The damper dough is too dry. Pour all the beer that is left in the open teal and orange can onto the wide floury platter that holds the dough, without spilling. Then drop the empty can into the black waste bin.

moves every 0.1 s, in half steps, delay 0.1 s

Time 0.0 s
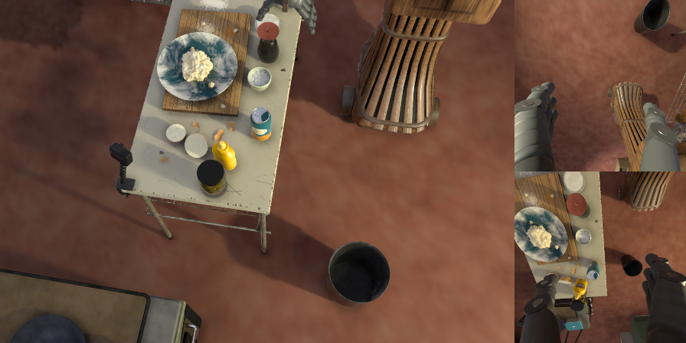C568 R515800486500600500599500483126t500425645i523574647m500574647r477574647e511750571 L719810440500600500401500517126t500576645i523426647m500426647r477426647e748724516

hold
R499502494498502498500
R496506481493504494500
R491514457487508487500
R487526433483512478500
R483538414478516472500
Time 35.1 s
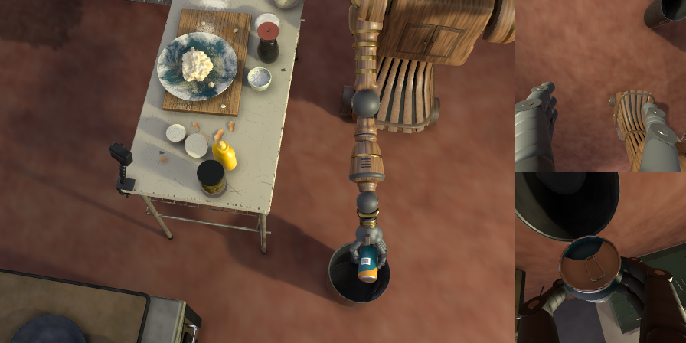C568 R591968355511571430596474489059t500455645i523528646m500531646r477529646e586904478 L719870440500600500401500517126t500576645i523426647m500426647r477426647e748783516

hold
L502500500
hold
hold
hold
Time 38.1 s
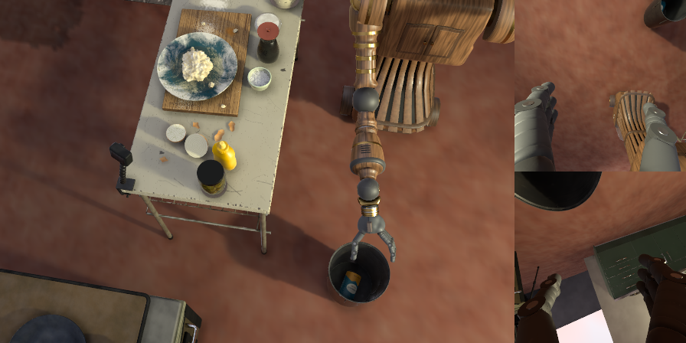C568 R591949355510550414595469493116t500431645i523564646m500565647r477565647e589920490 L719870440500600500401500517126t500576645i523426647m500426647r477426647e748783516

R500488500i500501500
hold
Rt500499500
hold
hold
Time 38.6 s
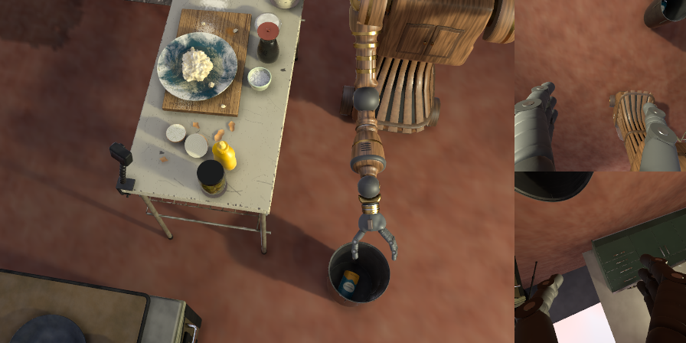C568 R591946355510546412595468494115t500433644i523566646m500565647r477565647e590921492 L720870440500600500401500517126t500576645i523426647m500426647r477426647e748783516

hold
hold
hold
L500498502
R502500498
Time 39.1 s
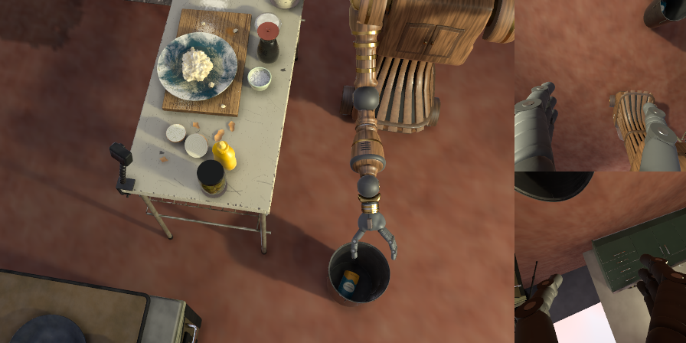C568 R590946355509546412595468494115t500432645i523566646m500565647r477565647e590921492 L719870440500600500401500517126t500576645i523426647m500426647r477426647e748783516

hold
hold
R500500500 L500500500
hold
hold
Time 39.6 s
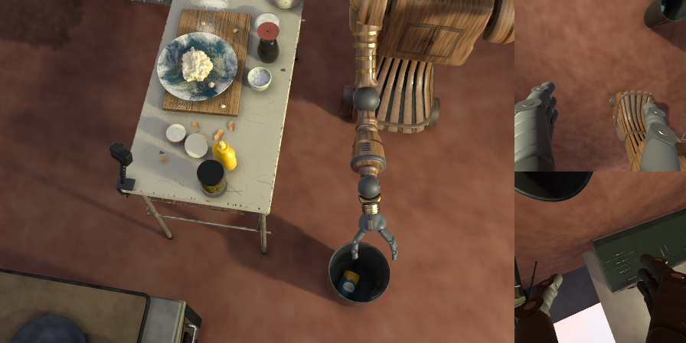C568 R591946355510546412595468494115t500432645i523566646m500565647r477565647e590921492 L719870440500600500401500517126t500576645i523426647m500426647r477426647e748783516

R498498502
hold
hold
hold
L500498500
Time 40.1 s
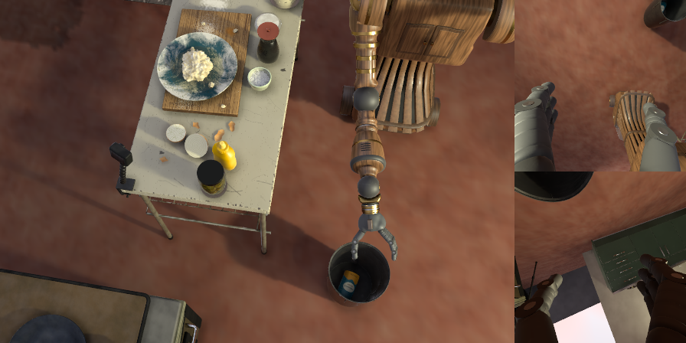C568 R591946355510546412595468494115t500432645i523566646m500565647r477565647e590921492 L719870440500600500401500517126t500576645i523426647m500426647r477426647e748783516

hold
hold
hold
R500498500
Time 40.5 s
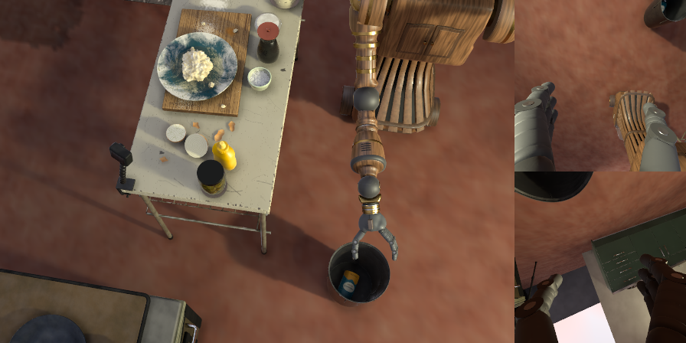C568 R591946355510546412595469494115t500432645i523566646m500565647r477565647e590921492 L720870440500600500401500516126t500576645i523426647m500426647r477426647e748783516

R498500502 L498500500
hold
hold
R500498500
L500500500
hold
R502498498
hold
hold
R500500502
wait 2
R500496500 L500498500
R502500498
L502500500
hold
R500498500
done
